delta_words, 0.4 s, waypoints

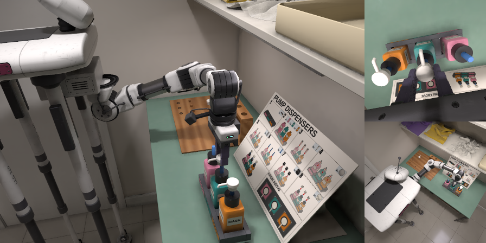R 82 494 612, 0 100 0, -21 0 98, 30. Base. Camera 703, -3 52 86, 100 6 0

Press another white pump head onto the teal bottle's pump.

R down 5 close 10 B500500500
